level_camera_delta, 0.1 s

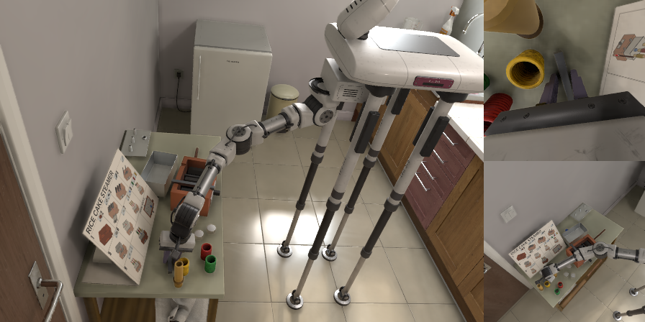R -117 1095 786, -22 97 -5, -96 -23 -17, 25. Base. Camera 1113, 8 62 78, 99 -12 0

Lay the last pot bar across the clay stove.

R500500500500500500484 B500500500
